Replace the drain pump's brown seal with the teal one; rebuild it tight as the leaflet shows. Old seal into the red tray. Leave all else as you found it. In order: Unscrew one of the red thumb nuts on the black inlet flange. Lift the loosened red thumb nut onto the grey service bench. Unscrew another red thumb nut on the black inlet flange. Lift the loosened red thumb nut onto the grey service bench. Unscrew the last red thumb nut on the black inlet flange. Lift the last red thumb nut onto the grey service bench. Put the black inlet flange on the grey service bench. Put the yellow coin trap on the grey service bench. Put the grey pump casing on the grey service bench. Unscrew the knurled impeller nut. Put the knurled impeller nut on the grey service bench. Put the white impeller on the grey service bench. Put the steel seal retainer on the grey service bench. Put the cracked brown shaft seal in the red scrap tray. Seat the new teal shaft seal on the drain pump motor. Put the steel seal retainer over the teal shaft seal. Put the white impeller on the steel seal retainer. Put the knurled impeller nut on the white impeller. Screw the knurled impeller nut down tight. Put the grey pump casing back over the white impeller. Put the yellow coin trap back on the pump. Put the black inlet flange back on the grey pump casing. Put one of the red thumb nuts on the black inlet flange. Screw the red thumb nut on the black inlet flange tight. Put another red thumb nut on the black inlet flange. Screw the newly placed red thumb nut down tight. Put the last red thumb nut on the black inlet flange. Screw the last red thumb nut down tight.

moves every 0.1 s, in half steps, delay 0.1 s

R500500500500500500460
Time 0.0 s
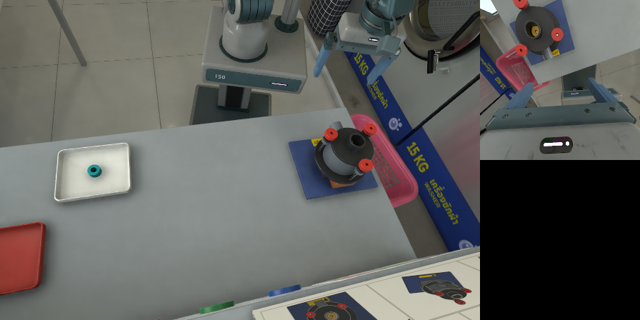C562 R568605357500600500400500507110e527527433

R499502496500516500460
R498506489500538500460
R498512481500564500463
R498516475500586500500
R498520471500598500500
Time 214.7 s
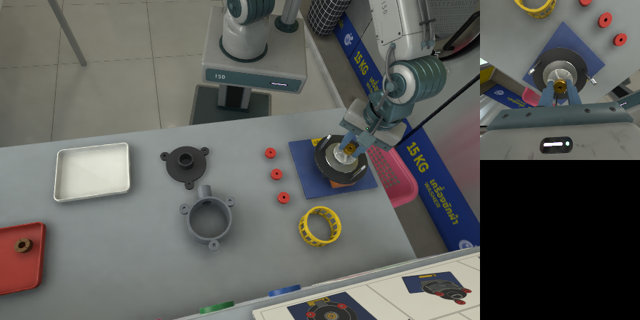C562 R580634329501600500430501571024e550539404

R500500502502614500500
R500500502502614500500
R500500502502614500500
R500500502502614500500e530508511
R500500502502614500500
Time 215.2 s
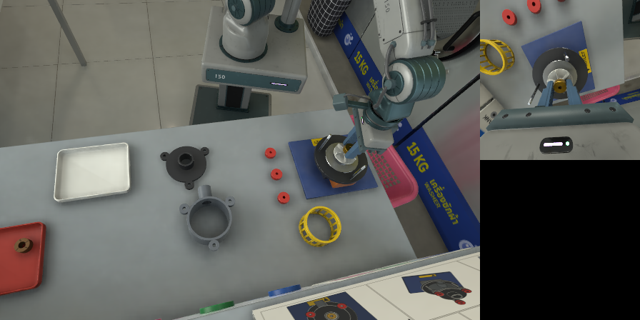C562 R580634329501600500527500596024e557540407

R500500502504614501500
R500500502504606499500
R500500502502588498500
R500500502502564500500e527510508
R500500502502538500500
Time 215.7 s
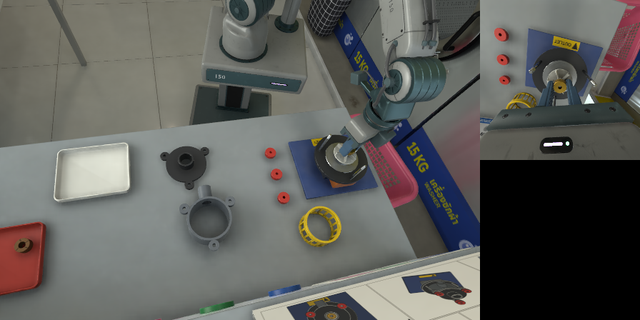C562 R580634329501600500590499543024e562542409

R500500502500518500500e518506504
hold
hold
hold
R498500502500498500510
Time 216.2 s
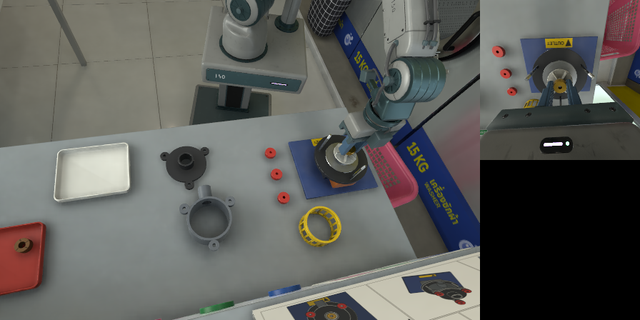C562 R580634329501600500597499526024e566543410

R498500502500498500509
hold
hold
R500500500500474500500
R500498500500430500500
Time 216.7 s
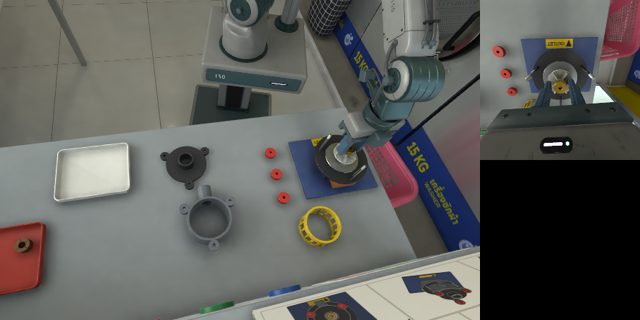C562 R580634329501600500597499526033e565543410

R500498498500398498500
R500500498500388498500
R500500500498386500500
R500498500498386500500
R500498500500386498500
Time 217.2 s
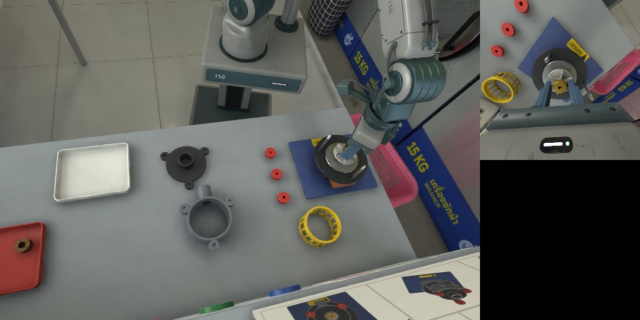C562 R580634329501600500544499590033e559541407

R500500500500386498500
R500500502498386500500
R500500502498386500500
R500500500500386500500
R500500498500386500500
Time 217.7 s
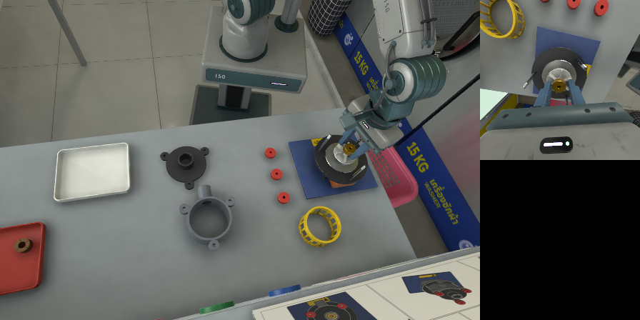C562 R580634329501600500436500577033e551539404

R500498500500386498500
R500498500500386498500
R498500500498386500500
R500500500498388500500e487500495
R500500500500388500500
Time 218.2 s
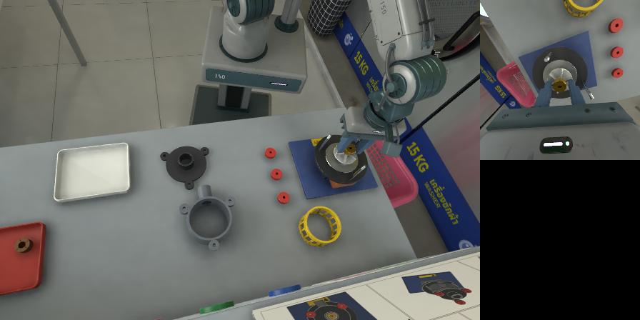C562 R580634329501600500401501483033e546539402

R500500500500386500500
R498500500500386500500
R500500500498386500500
R500500500498386498500
R500500500500386500500
